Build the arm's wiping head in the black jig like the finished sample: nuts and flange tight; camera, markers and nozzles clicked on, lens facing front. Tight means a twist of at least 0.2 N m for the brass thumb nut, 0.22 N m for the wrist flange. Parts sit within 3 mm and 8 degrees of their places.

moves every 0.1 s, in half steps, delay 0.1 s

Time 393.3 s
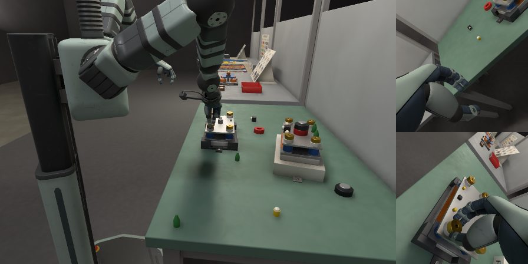C522 R510575465500600501531499595017t510525604i521555605m506555605r492534549e503484385 L457556572500600500400500498037t512485605i520436605m505436605r492466555e416456536

R494498500500530500500
R494498500500530500500t509527488r500501499
R494498500500530500500
R494496500500532500500
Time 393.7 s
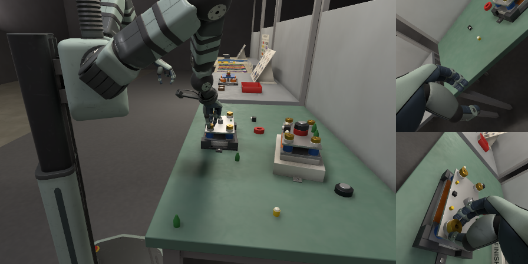C522 R510575465500600501550499586017t511525604i521555605m506555605r492535547e502481390 L457556572500600500400500498037t512485605i520436605m505436605r492466555e416456536

R494496500500532500500e489478545
R494496500500530500500
R494496500500522500500
hold
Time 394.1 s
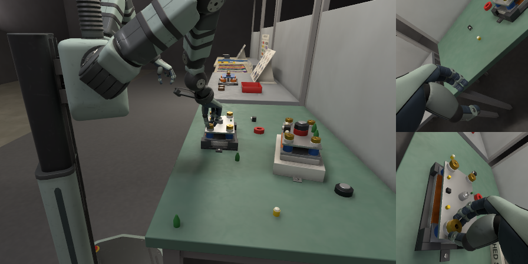C522 R510575465500600501568500573018t511525604i521555605m506555605r492536546e501477399 L457556572500600500400500498037t512485605i520436605m505436605r492466555e416456536

hold
R494498500500514500500t510527488i497484495
R496498500500526500500
R494498500500530500500
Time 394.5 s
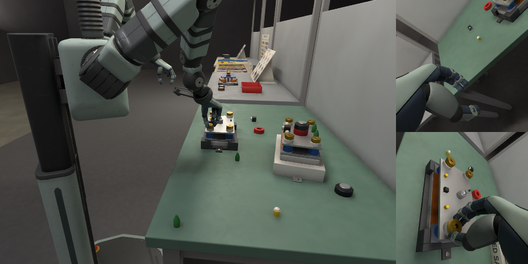C522 R510575465500600501573500568018t512525604i521555605m506555605r492536546e500475403 L457556572500600500400500498037t512485605i520436605m505436605r492466555e416456536

R494498500500530500500
R496500500500532500500
R498500498500532500500
R498500498500532500500
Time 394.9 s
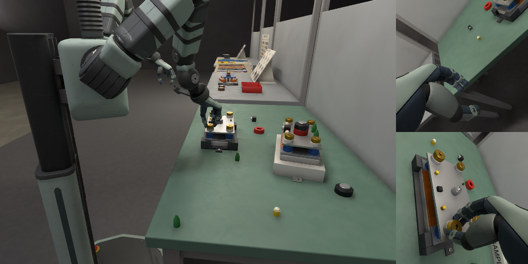C522 R510575465500600501586500551017t516525604i521554605m506556606r492536546e496471414 L457556573500600500400500498037t512485605i520436605m505436605r492466555e416456536

R498502496500532500500
R498502496500532498500
R498502496500530498500t505527488i496486495m498482492
R500502496498520500500
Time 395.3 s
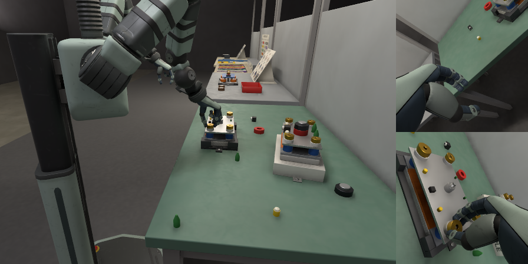C522 R510575465500600501595499531017t515525604i522554605m507556606r492536546e491470425 L457556573500600500400500498037t512485605i520436605m505436605r492466555e416456536

hold
R500502494500502500500
hold
hold
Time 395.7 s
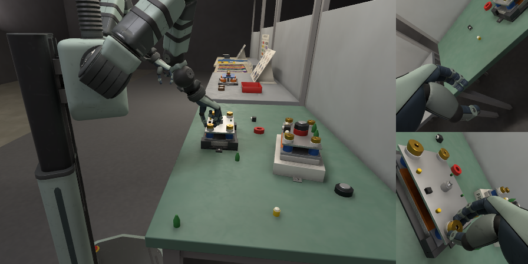C522 R510575466500600500597500522017t514525604i520554605m506556606r492536546e489469428 L457556573500600500400500498037t512485605i520436605m505436605r492466555e416456536

R500504496500512500500e499504510
R498504496500522500500
R498504498498528500500
R500504496498528500500
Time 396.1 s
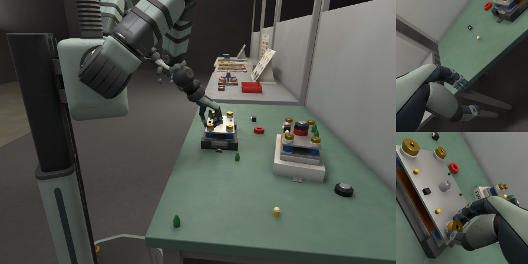C522 R510575466501600501599499516017t513525604i520554605m506556606r492536546e488470430 L457556573500600500400500498037t512485605i520436605m505436605r492466555e416456536

R498504496500528500500
R498506494500528500500
Rt501525489i498489496m498482491
R493504488498508502500t494516492i499491496m499485493
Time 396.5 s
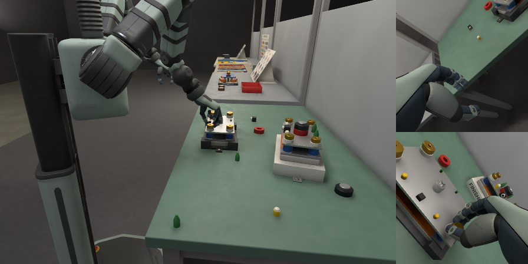C522 R510575467501600501600499496005t523534601i519550604m506555605r492536546e486471436 L457556573500600500400500497037t512485605i520436605m505436605r492466555e416456536

Rt493508497i499490496m499485494
hold
R489502489498498500500t495507497m499486494
R489502487498492500500t494499500i499496498m500491496r500500502
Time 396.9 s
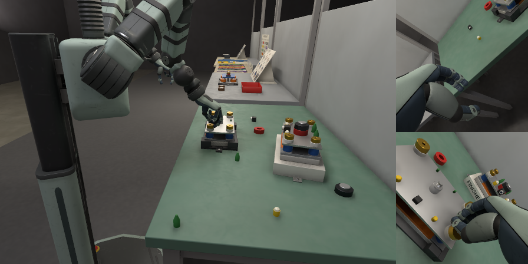C522 R511575467501600501600499492000t524544598i519548604m505552605r492536546e485471437 L457556573500600500400500497037t512485605i520436605m505436605r492466555e416456536

R487502487498488502500t492484505i500506501m500502499r500499504
R487502487500490502500t491473507i501513501m500510500r500498508
R487502485t488469507i501514501m500511500r500498507
R487504485t485465507m500509501
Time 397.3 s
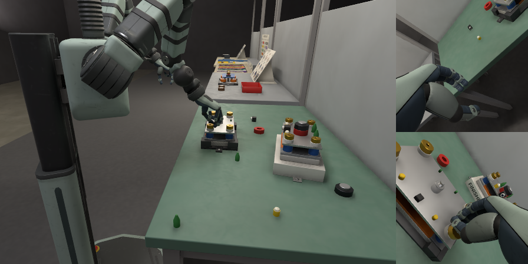C522 R511575467501600501600499498000t525543597i520553605m505555605r492535550e486470436 L457556573500600500400500498037t512485605i520436605m505436605r492466555e416456536

Rt483464505i500504500m500504500
R497510490t484472500m500501500r500500501
R502504498t497498500m500499500
Rt503508500
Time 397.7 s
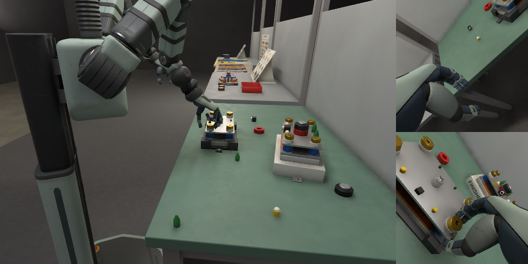C522 R509575464501600500600499499044t509506604i520563605m505563605r492534555e486470435 L456556572500600500400500498037t512485605i520436605m505436605r492466555e416456536

Rt505512501
hold
Rt501504500
R500496498500498500500t501498500i500504500m500504500
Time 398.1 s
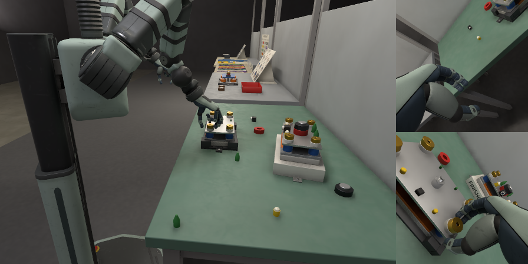C522 R509575465501600500600499499036t512514604i520563605m505563605r492534555e486470435 L457556573500600500400500498037t512485605i520436605m505436605r492466555e416456536

R506472502500492500500t500493500i500507500m500508500
R517448509500486500500t500490500i500510500m500511500
R542450527500476500500m500508500
R569468545500468500500
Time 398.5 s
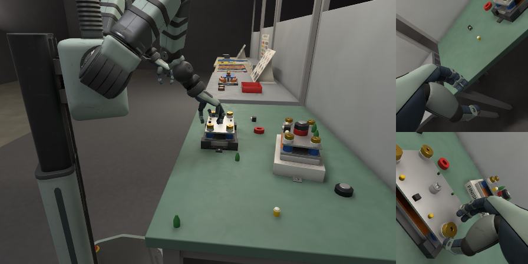C522 R511570466501600500600499504047t512510604i520569605m505569605r492534555e485467430 L457556573500600500400500498037t512485605i520436605m505436605r492466555e416456536

R586492554500466500500
R590508556500466500500e551538480
R590518556500466500500
R588524556502464500500
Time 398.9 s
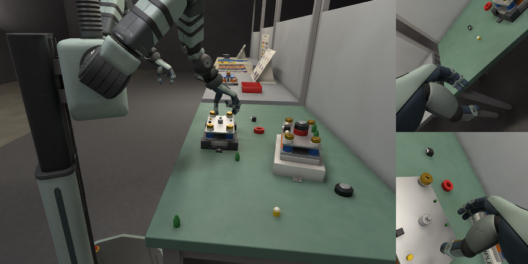C522 R527566476500600500596500527056t512505604i520573605m505574605r492534556e492470423 L457556573500600500400500498037t512485605i520436605m505436605r492466555e416456536

R584526554502464500500
R584528554502464498500
R584532556502464498500
R582538554502466500500
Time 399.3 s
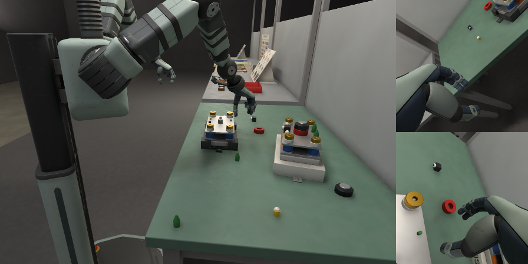C522 R546571488500600500587500550056t512505604i520573605m505574605r492534556e501481425 L457556573500600500400500497037t512485605i520436605m505436605r492466555e416456536

R572548549502466500500
R561554542502464500500
R536552528500464500500
R517544511500468498500
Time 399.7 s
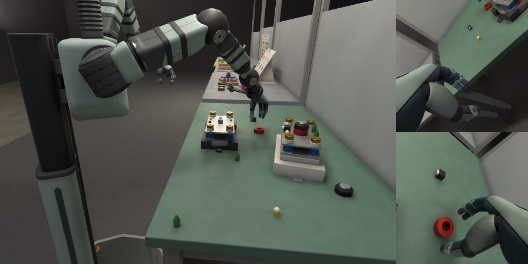C522 R562580498500600500571500570056t512505604i520573605m505574605r492534556e506497431 L457556573500600500400500498037t512485605i520436605m505436605r492466555e416456536

R502528502502480498500
R498510498502492500500
hold
hold
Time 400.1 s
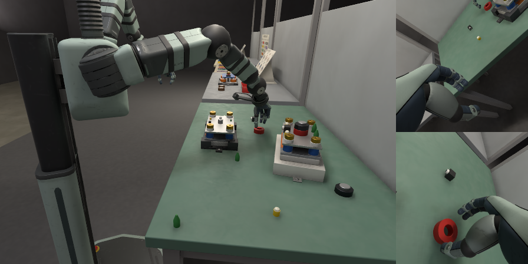C522 R565586500500600500560500580056t512505604i520573605m505574605r492534556e508504433 L457556572500600500400500498037t512485605i520436605m505436605r492466555e416456536

R498502498
hold
R498502498
R498502500
hold
R498502498
